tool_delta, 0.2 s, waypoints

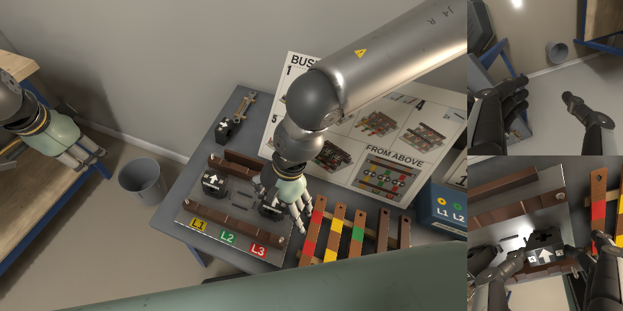R 97 517 214, -2 100 -5, 82 -1 -57, 54, tips 0 -36 144, 23 78 145, 0 36 146, -23 84 143. L -340 417 304, -9 94 32, -74 -28 61, 54, tips 0 37 145, 23 -35 147, 0 -35 147, -23 -35 147. Base. Head -9 56. Camera 592, 0 83 56, 100 0 0

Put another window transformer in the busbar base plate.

R500500510500500500485t500538486i500500500m500444472r500504497 L500500500500500500501t500500500i500500500m500500500r500500500 B500500500 E501500
